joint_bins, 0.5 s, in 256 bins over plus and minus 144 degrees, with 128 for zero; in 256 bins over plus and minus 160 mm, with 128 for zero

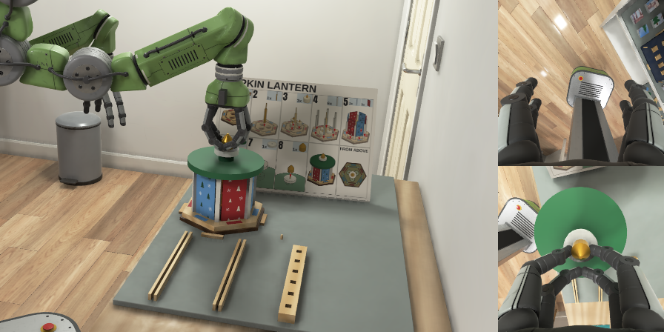R joints 21 -16 84 48 113 156 134, 467 -348 202, 0 0 -100, 74 -68 0, 20, tips 18 -18 146, 18 18 146, -18 6 142, -18 -5 142. L joints -6 -50 72 90 121 147 -132, 345 171 123, 0 0 -100, 20 -98 0, 126, tips 18 74 147, 18 -74 147, -18 -74 147, -18 74 147. Torso joints 737. Base. Camera -129 -1457 657, 48 80 -37, 87 -49 7

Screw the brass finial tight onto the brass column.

127 128 126 132 123 134 142 10 128 128 128 129 128 128 128 128 128 128 128 128 128 128 128 128 128 128 128 255 128 128 128 128 128 128 128 128 128 128 128 128 128 128 128 128
